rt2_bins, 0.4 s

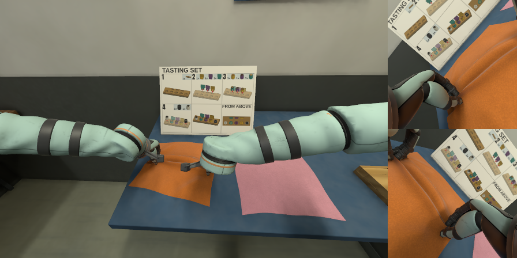R 565 -19 14, 0 1 -100, 100 -1 0, 6, tips 14 22 107, 17 40 102, 4 41 101. L 593 173 16, 1 0 -100, -100 2 -1, 0, tips 14 -30 105, 18 -42 103, 4 -41 101. Base. Camera 261 6 413, 80 6 -60, 6 -100 -2

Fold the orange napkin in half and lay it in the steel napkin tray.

0 129 128 132 128 128 128 255 128 128 128 128 128 128 128 128 128 128 128 128 128 128 128 255 128 128 128 128 128 128 128 128 128 128 128 128
